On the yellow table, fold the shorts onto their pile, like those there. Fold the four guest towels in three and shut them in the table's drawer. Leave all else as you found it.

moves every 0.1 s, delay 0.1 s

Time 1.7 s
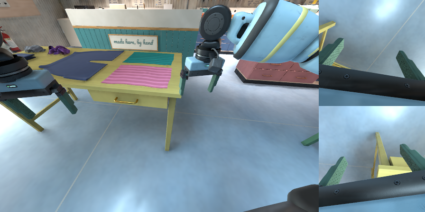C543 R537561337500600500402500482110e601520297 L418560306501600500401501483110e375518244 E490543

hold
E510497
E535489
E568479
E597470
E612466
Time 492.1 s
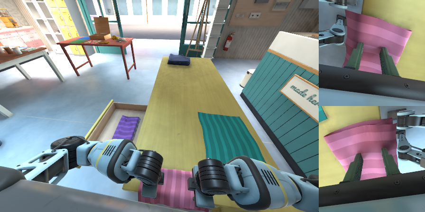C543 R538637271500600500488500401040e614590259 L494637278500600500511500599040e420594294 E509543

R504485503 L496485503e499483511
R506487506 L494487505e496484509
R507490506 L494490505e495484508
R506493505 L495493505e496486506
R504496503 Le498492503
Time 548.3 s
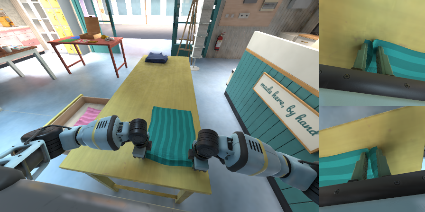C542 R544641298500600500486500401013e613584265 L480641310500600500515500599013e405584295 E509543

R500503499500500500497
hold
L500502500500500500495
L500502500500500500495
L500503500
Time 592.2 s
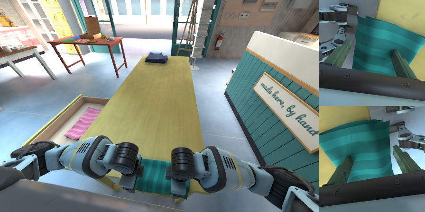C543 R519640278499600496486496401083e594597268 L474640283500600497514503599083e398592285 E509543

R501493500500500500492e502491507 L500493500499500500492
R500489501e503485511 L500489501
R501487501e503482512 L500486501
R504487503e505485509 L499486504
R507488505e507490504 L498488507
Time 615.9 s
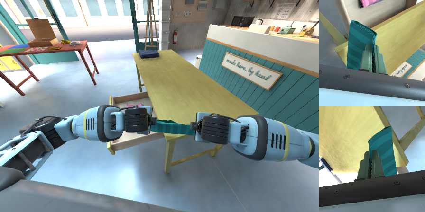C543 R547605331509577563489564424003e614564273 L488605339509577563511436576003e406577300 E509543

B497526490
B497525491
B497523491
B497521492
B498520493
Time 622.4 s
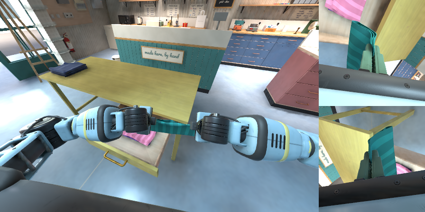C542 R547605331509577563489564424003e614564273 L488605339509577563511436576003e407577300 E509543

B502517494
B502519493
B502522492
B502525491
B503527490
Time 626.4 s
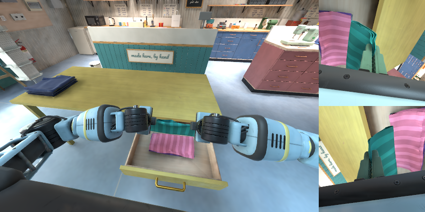C543 R547605331509577563489564424003e615564273 L488605339509577563511436576003e408577300 E509543

R504503508 L504503508
R506505513 L506505512
R507506516 L507507514
R508508516 L508508515
R507509516 L507508515500501500500
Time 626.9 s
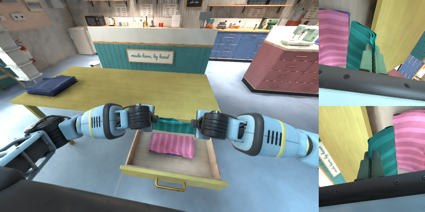C543 R549608337509577563489564424003e615565273 L491608345509577563511436576003e411577301 E509543

R506509515 L507509514
R506509514500501500500 L506510513
R506511513 L505511512
R504511512 L505511511
R503511511501500500500 L505511510
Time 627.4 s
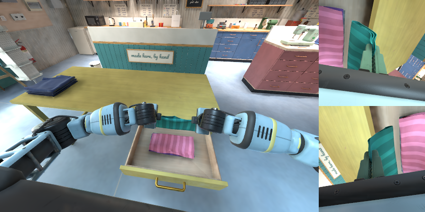C543 R553614345510577563488564424003e614567273 L494613352509577563511436576003e414579301 E509543

R503512510 L504512509501501500500
R503513509 L502513509
R502513509 L502513508
R502514508 L502514508
R502515508e495503502 L502516508
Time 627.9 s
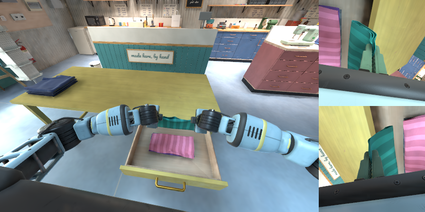C543 R554621350510577564488564424003e612570273 L496620357510576564512436576003e417582301 E509543

R501517507 L501517507
R500517506 L501517506
R501519504 L500518505
R501516503 L500517503
R500516499 L500517498
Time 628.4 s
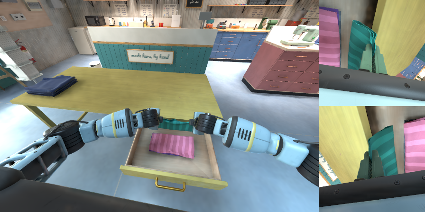C543 R555630353510577564488564424003e610574274 L496630361510576564512435575003e419585299 E509543

R498516495 L500516495
R498515492 L499515492
R498515489 L498514489
R499514488 L498513488e496505497
R499513488 L498514488
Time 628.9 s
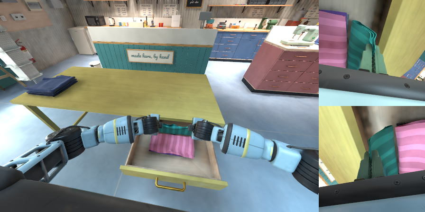C543 R554639350510576564488564424003e610579271 L496639357510576564512435575003e418589297 E509543

R498513488 L498513489
R498512489e500504497 L498512488499500500500
R498513488 L498513487
R498512487 L497513487
R498512487 L497512487
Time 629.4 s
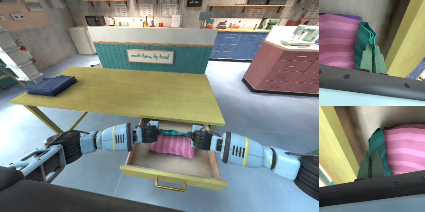C543 R553646343510577564488564424003e610582269 L495646350510577563512436576003e416593293 E509543

R498512487 L498512487
R498513487 L498512487
R498512487 L498511487
R498512486 L498512487
R498512487 L498512488
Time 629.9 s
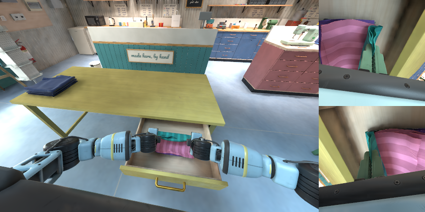C543 R552652336510576564488564424003e611586265 L493652343510577563512436576003e414597290 E509543

R498512487 L498512487
R497510487 L498510486
R497509485499501500500 L497510485499500500500
R498508484498501501500e501502497 L497509485
R498507487497500501500 L498507487498500500500
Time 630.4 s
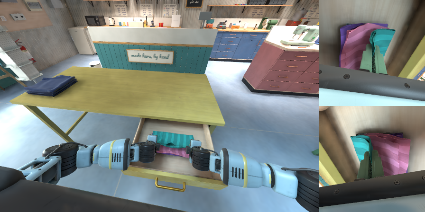C543 R551658328510577563488564424003e611590262 L492658335510577563512436576003e413600286 E509543

R498505491 L499505491497500500500
R499503495498500500500 L499502496
hold
R500500501
hold
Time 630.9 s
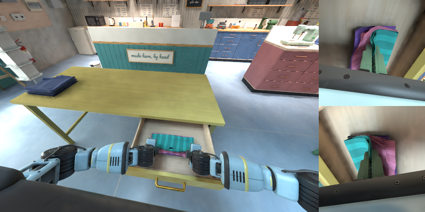C543 R550660324510579560488561422003e611590262 L492660332510579561512439578003e412601285 E509543

hold
hold
L501500500
hold
L501500499
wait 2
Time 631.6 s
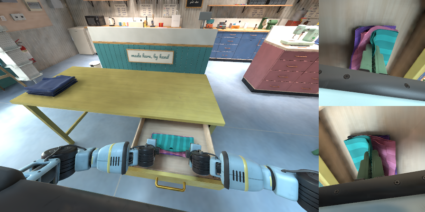C543 R550660325510579560488561422003e611590262 L492660332510579561512439578003e412601285 E509543

hold
R500499499501500500522 L499499500500500501523
R500499498
R500499498 L499498499
R500498498 L499498498
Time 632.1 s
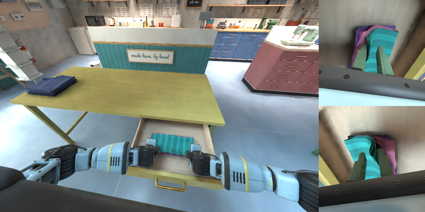C543 R550660324510579561488562422025e611590262 L492660331510579561513439578026e412601285 E509543

R500498498 L499498498
R500498498 L499498498
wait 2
R500500500
hold
R500499500 L500500499
R500497498498500501500 L500498497499500500500e500497503
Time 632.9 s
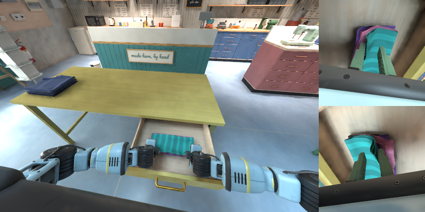C543 R550659323510579561488562422025e611590262 L491659331509579561513439578026e412600285 E509543

R499495495496500501500 L500495495497500501500
R499492493495500501500 L499492494495500501500
R499490492493500501500 L499490492493500501500
R499488493492500501500 L499488492492500501500
R498487494492500502500 L498488493492500502500
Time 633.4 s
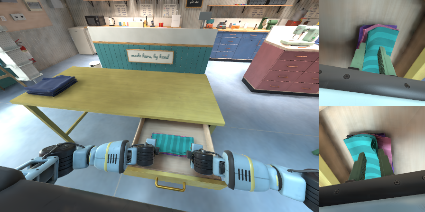C543 R550655320508584553486554417025e613586263 L491655327508584554513446583026e411598287 E509543

R499488494493500502500 L498488494493500502500
R500487494493500501500 L499487494493500501500
R500487495492500501500 L499486495493500501500
R499486496492500501500 L499486496493500501500
R499487496493500501500 L499487496493500501500
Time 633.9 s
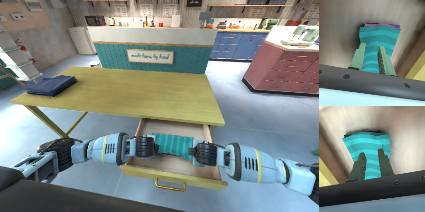C543 R549647317506592539485540410025e615582265 L490647324506591540514459590026e411594290 E509543

R499487496493500501500 L499487496493500502500
R500486496493500501500 L500487496493500502500
R500486496493500501500 L500487497493500501500
R500486497493500501500 L499486497493500501500
R499487497493500501500e500489506 L499486497493500501500
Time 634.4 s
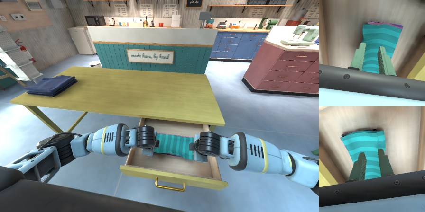C543 R549639314504596527484527405025e616577267 L490639322504596528515472595026e412591293 E509543

R499489498494500501500 L500489498494500501500
R500492499496500501500 L500492499496500501500
L500496499
R500499500
hold
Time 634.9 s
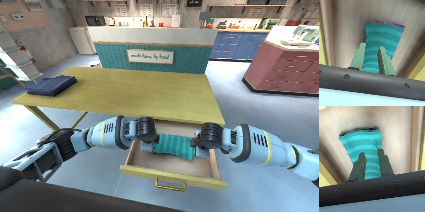C543 R549636314502598521484521404025e616574268 L490636321503598522515478596026e413589295 E509543

hold
R497500495500500499507 L495499501500500500540
R492500489501500499500 L490498501500500500540
R487499483502500500500 L484497502500500500540
R483499480503500500500 L480496502500500500540
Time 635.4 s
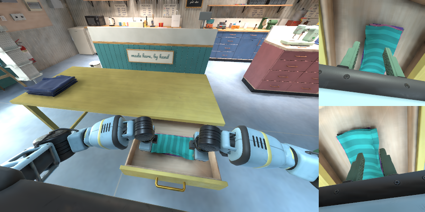C543 R545635310503597522484523404032e615576269 L486635321503598522515478596063e409588294 E509543

R482499478503500499500 L478494502500500500527
R482500477503499499500 L478494502
R483500477503500499500 L478495501e479490495
R482500478503500499500 L478495500
R482500478503500499500 L478494501
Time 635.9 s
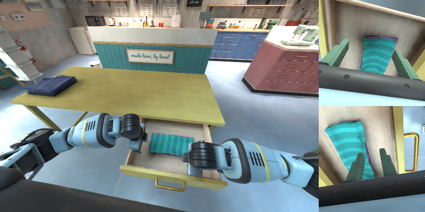C543 R535635297505596528485529405032e609581270 L474632322503598522515478596090e398584291 E509543

R483500477503500499500 L478495500
R482502476503500499500e482510506 L478494500501500500500
R481504475503500499500 L477493500
R481506475504500500500 L476494499501500500500
R481508475504500500500 L477494498501500500500
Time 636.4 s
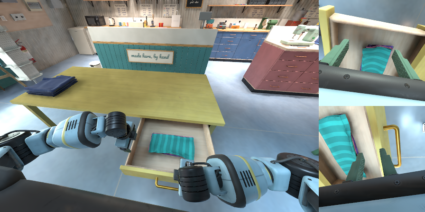C543 R525637284506594535485535408032e599588273 L461629322503597523515477596090e386579285 E509543

R483510478503500499500 L479493499502500500500
R485512481503500499500 L479494500
R489514487503500500500 L481496499
R492517492502500500500 L483496499
R494523494 L485497500
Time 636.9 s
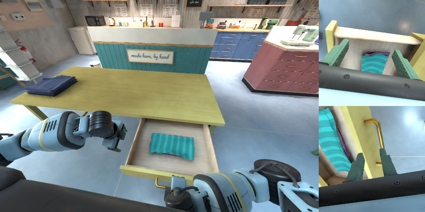C543 R518644275507591540486541410032e589597271 L450625321503597525515475596090e377573278 E509543

R495527496501500500500e494509496 L487498500
R497524498 L490498500
R499519499501499500500 L493499500
R499510499 L497499500
R500503500500500500500
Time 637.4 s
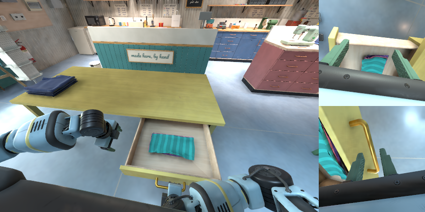C543 R517655273507591542486542410032e587600269 L445624321503597525515475596090e374571275 E509543

hold
hold
R500503501500500500497
R500506503
R501509504
R501511505
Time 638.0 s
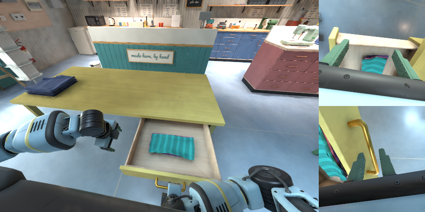C543 R517657275507591541486542410029e588600268 L445624321503597525515475596090e374571275 E509543

R501512505
R501512506
R500512506
R500512505
R500510504
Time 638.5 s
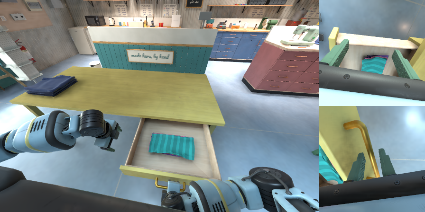C543 R517663277507591541486542410029e588601267 L445624321503597525515475596090e374571275 E509543

R501507503
R500503502
R500501501
hold
hold
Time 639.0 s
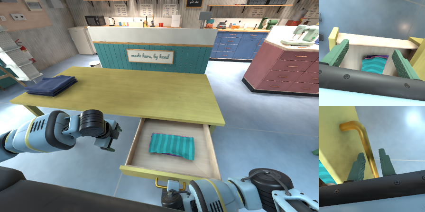C543 R517666278507591541486542410029e588601267 L445624321503597525515475596090e374571275 E509543

R500500500501500500496
hold
R500500500500500500496
R500500500500500500496
R500500500500500500496
R500500500500500500496
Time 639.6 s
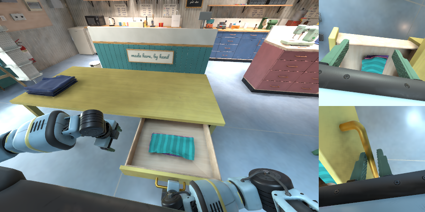C543 R517666278507590542486543411019e588602267 L445624321503597525515475596090e374571275 E509543

R500500500500500500496
R500500500500500500496
R500500499500500500496
R500500498500500500496
R500501498499500500497
